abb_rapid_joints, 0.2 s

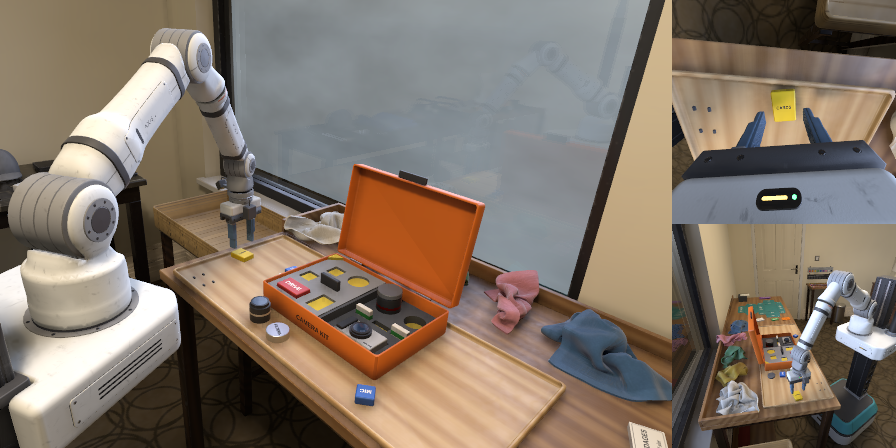R joints -7 54 91 0 35 112, 643 76 62, 0 0 -100, 97 -25 0, 54. Torso joints 573. Camera -399 -601 645, 86 33 -39, 37 -93 5
MoveAbsJ [-7.5,54.0,91.2,-0.1,34.9,112.0], vmax, fine, tool0;
g_MoveTo 53.9;
Set_torso [573.0];

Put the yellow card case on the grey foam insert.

MoveAbsJ [-7.5,55.7,90.7,-0.1,33.8,112.0], vmax, fine, tool0;
